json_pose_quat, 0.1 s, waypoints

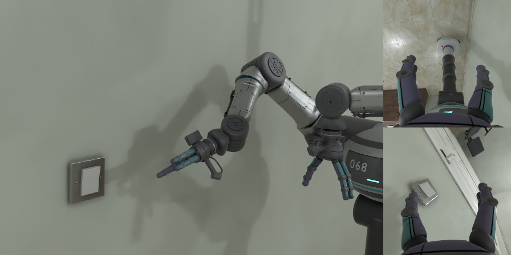R 525 -189 1225, 93 -10 -35, 26 85 46, 83, tips 0 -50 96, 8 49 97, -8 49 97. L 323 46 1214, 0 0 -100, 0 -100 0, 83, tips 0 50 96, 8 -49 97, -8 -49 97. Camera 1215 683 1530, -64 -75 -19, -76 64 4
{"right": {"position": [0.525, -0.189, 1.225], "rotation": [0.557, 0.251, 0.783, 0.117], "gripper": 0.083, "thumb": [0.000, -0.050, 0.096], "index": [0.008, 0.049, 0.097], "middle": [-0.008, 0.049, 0.097]}, "left": {"position": [0.323, 0.046, 1.214], "rotation": [0.000, 1.000, 0.001, 0.000], "gripper": 0.083, "thumb": [0.000, 0.050, 0.096], "index": [0.008, -0.049, 0.097], "middle": [-0.008, -0.049, 0.097]}}

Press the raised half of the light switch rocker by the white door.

{"right": {"position": [0.568, -0.197, 1.233], "rotation": [0.639, 0.286, 0.701, 0.135]}, "left": {"position": [0.323, 0.047, 1.214]}}
